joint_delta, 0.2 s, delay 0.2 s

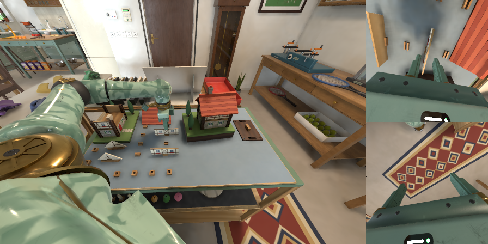R joints 50 134 -50 131 -90 84 -129, 230 -489 244, 1 -1 -100, 95 33 0, 110. L joints 85 73 -89 102 113 -96 9, 449 422 88, 1 0 -100, 75 66 1, 30. Torso joints 314. Base. Head 39 42. Camera 140 53 536, 58 47 -67, 63 -77 0

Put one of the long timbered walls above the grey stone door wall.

L474493496489472536488493 B500500500
